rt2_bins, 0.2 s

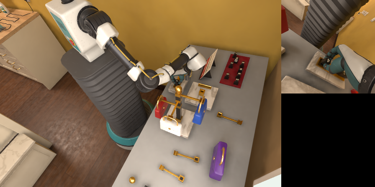R 268 -407 74, -1 4 -100, -35 93 4, 11, tips 16 33 124, 24 60 125, 6 59 125, -10 43 56, -22 42 51. Base. Camera -253 -881 930, 28 54 -79, 73 -65 -19

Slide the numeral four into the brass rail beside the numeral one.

0 129 128 124 128 128 128 255 128 128 128 128 128 128 128 128 128 128 128 128 128 128 128 128 128 128
